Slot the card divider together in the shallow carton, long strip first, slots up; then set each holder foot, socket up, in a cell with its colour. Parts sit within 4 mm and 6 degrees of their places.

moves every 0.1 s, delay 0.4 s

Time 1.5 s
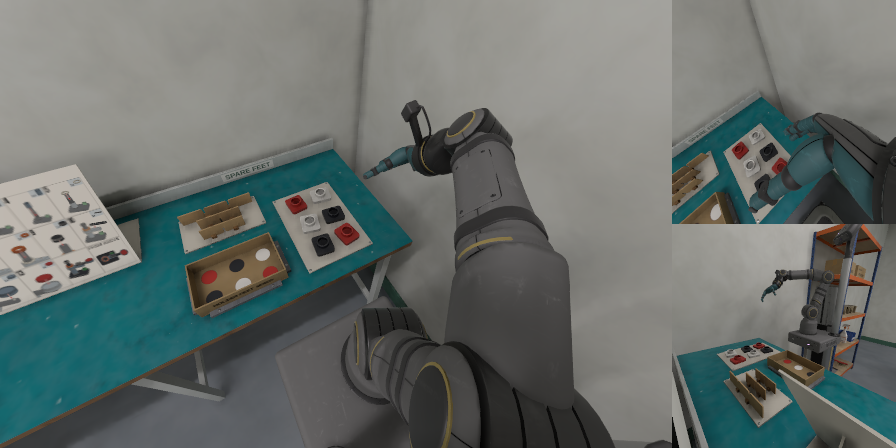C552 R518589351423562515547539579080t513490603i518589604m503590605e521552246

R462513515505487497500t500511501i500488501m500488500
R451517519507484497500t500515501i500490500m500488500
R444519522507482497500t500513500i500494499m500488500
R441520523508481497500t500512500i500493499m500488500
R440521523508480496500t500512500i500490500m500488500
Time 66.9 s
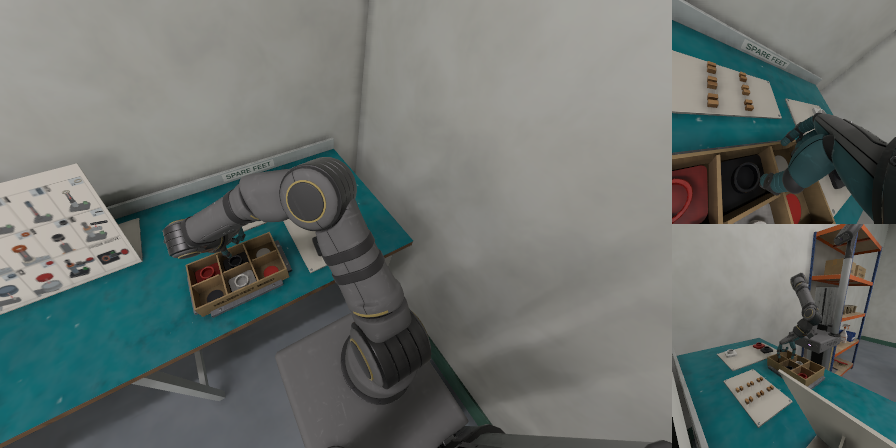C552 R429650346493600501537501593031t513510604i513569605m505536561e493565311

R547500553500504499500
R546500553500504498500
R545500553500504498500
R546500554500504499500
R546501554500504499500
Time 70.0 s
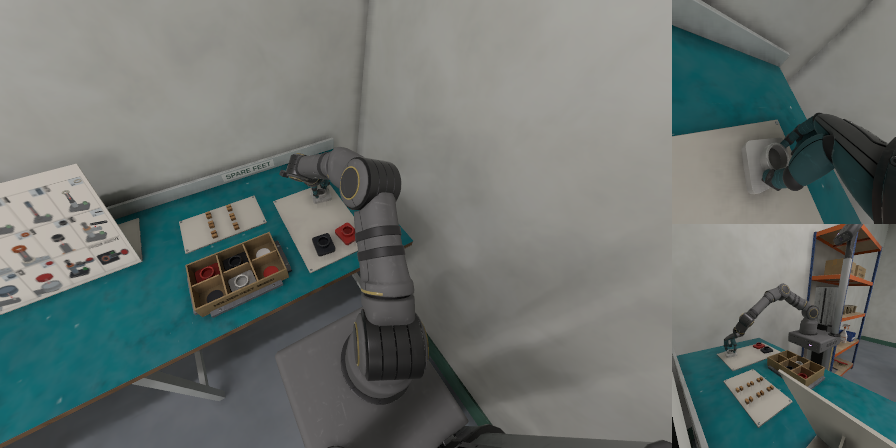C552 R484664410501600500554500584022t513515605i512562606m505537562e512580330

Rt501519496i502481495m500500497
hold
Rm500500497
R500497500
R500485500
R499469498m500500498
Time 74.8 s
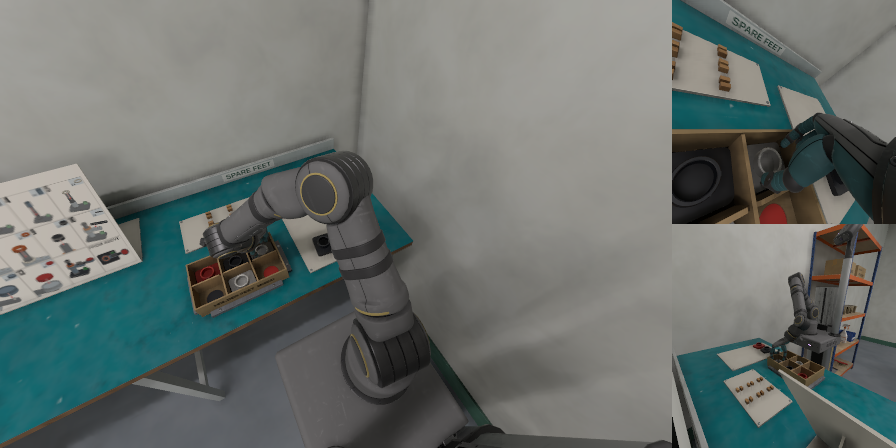C552 R442659350496600501536500593029t512511605i512567605m505537558e497564312

R540496511499523499500
R540499511499523499500
R540500512500523499500
R540500511500524499500
R540500511499524499500
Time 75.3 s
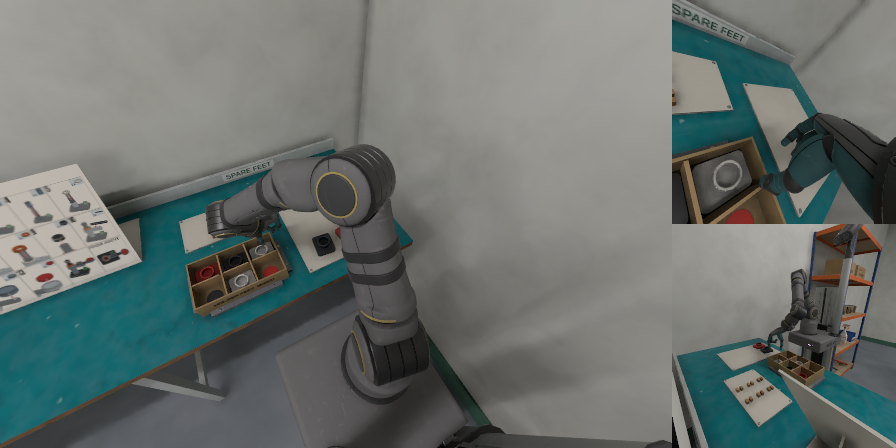C552 R453649353496600501558501582031t512509605i512569605m505536562e503558307

R540500511499524499500
R540500511499523499500
R540500511500523499500
R540499511500523499500
R540500512500524499500
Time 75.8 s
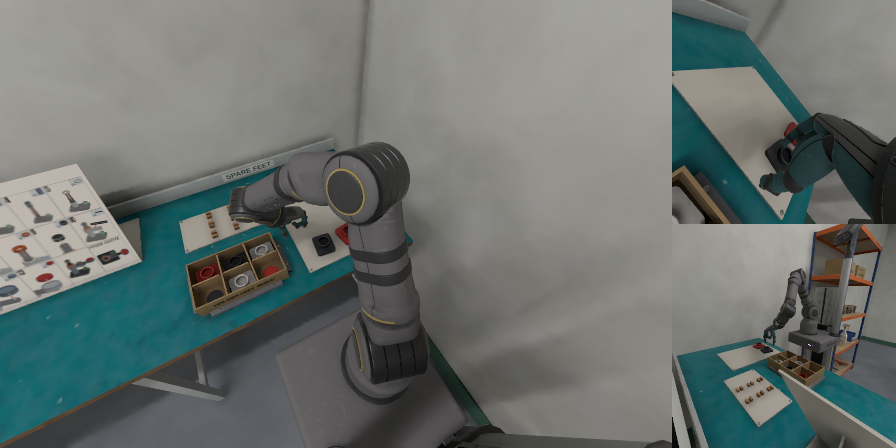C552 R470649357498600501582501557031t512509605i512569605m505536562e506557307

R540501512499524500500
R539503511499524500500e513506511
R539505511499523500500
R538510510499523499500
R536514510499523499500
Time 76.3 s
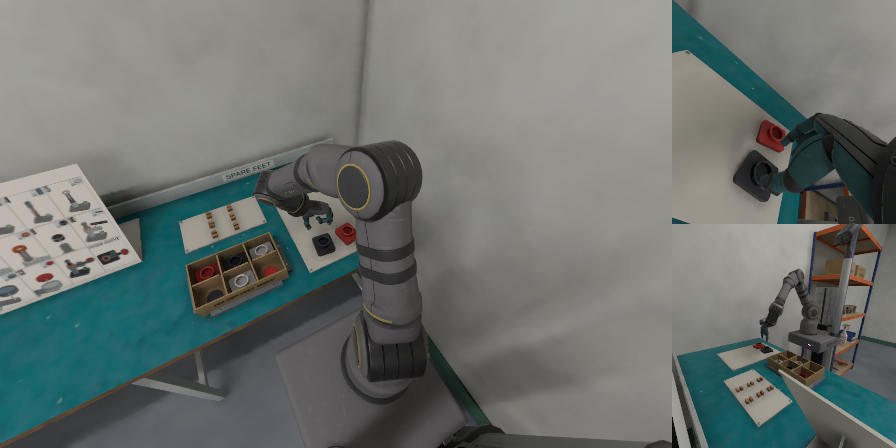C552 R487649362499600501597501526031t512509605i512569605m505536562e510557308

R529520507499522499500
R520523506500519499500
R511518503500513499500
hold
hold
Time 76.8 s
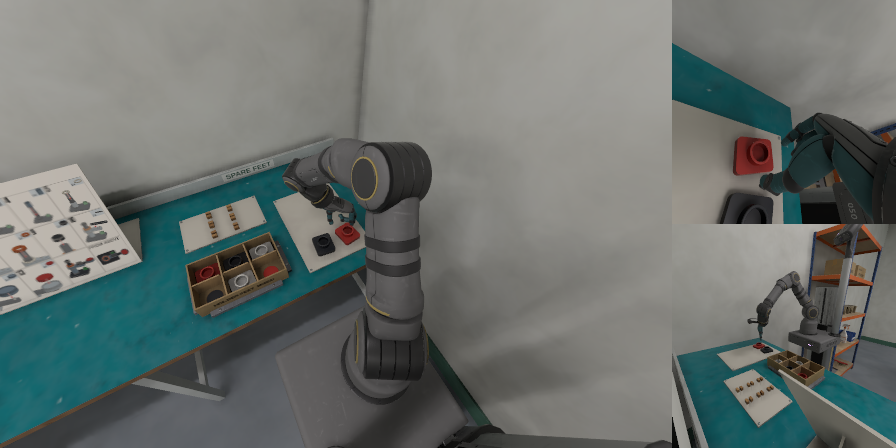C552 R503653366499600500600501491031t512509605i512569605m505536562e515561313

R500500500
hold
R500501501
R500506501
R499511501501500501500
R499515501
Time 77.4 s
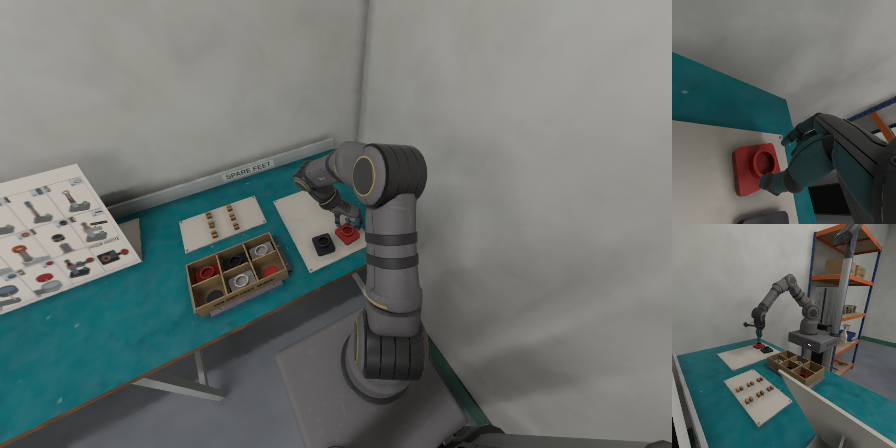C552 R507658367500600500597499477031t512509605i512569605m505536562e516565319

R499516501t500503500i500497500
R500513500t500505500i500495500
R500508501t500505500
Rt500505500i500495500
Rt500504500i500494500
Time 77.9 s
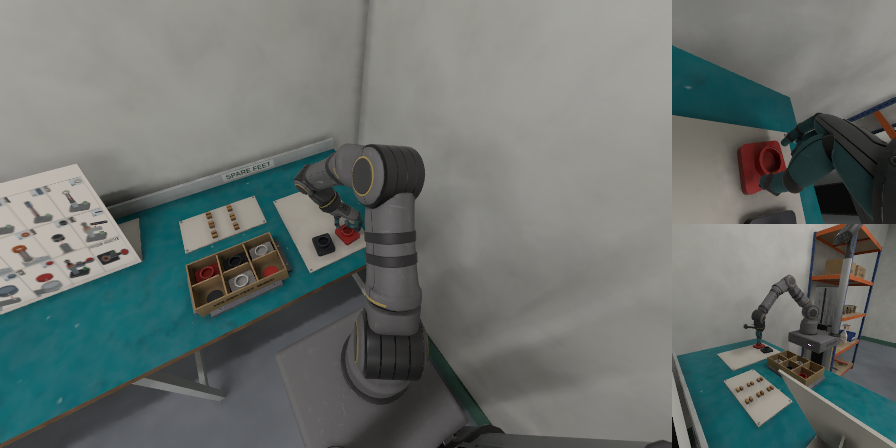C552 R506662367500600500597500477031t512509605i512569605m505536562e516566320

Rt500504500i500494500
Rt500501500i500499500
Rt500507499i501493499
Rt501514497i502486497m500500498
Rt502520495i503480494m500500497
hold
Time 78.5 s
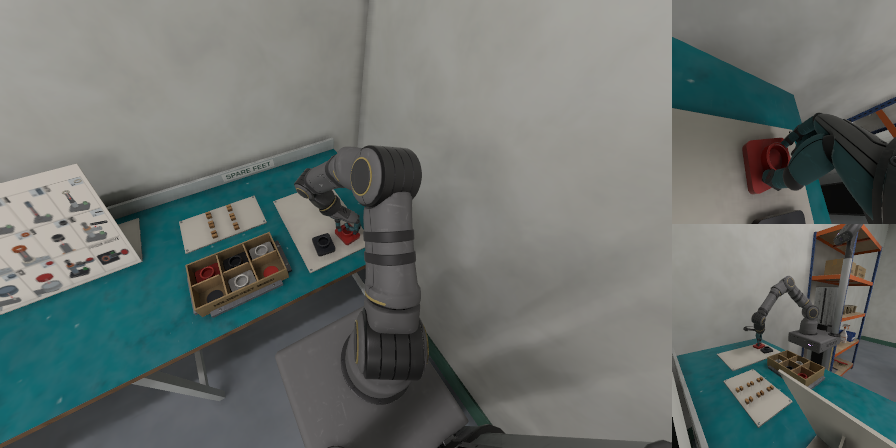C552 R506665367500600500597500477021t513515605i512562606m505536562e516568322

Rt502520495i503480494m500500497
Rm500500497
hold
R500497500m500500497
R500486500
R500473500500499500500
R497462498500495500500m500500498
R493458495500489500500
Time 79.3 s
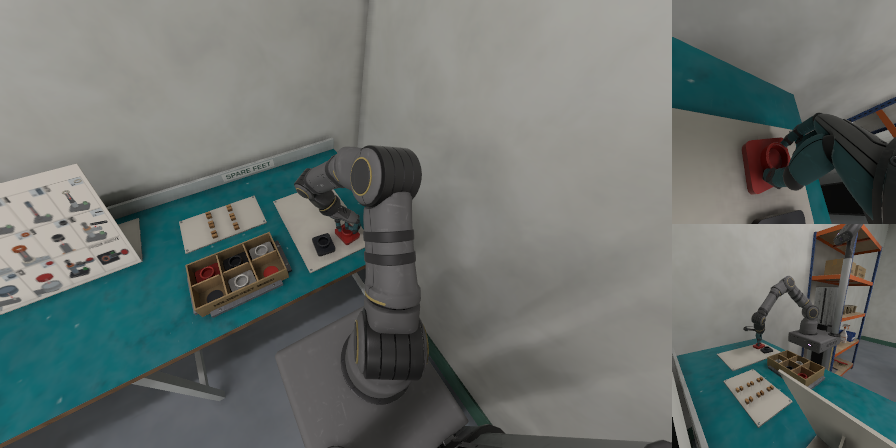C552 R506665367500600500597501477019t513517604i514560605m505536557e516568322

R485464490500483500500
R478473487500480500500
R471484483500478500500m500501499
R468492482500477499500
R467496481500477499500
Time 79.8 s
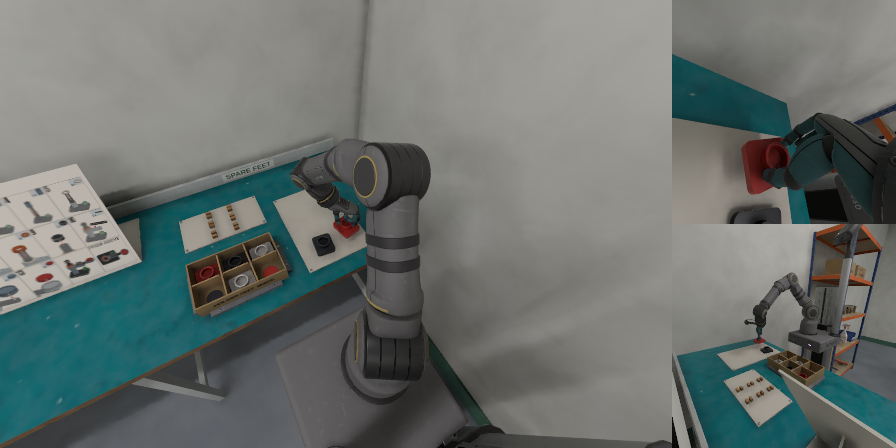C552 R505653366499600500599501484019t513517605i514560605m506536554e516563316

R466498481500477500500
R466499480499478500500
R467499480499477500500
R467499480500477500500
R467499480500477500500t503520495
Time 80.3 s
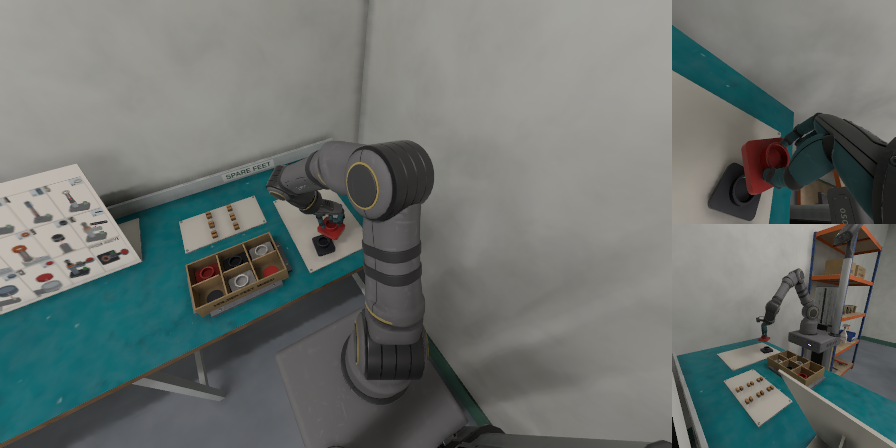C552 R493648359500600501599500517019t513517605i514560605m505537553e513556307

R467499481500478500500
R467499481500478500500
R467498481500478500500
R467499480500477501500
R467499480499477501500
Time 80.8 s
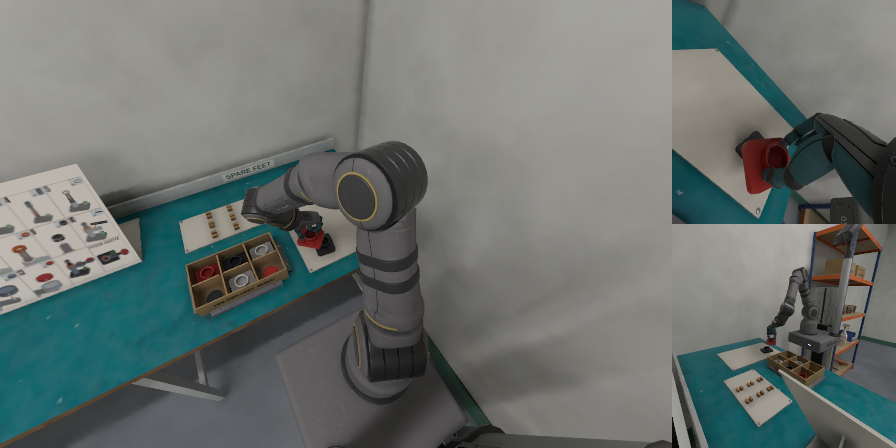C552 R478648351500600500587499549020t513517605i514560605m505537553e510554302

R468500480499477500500
R467500481500477500500
R468502481500478500500
R470506483500479500500
R475509485500481500500
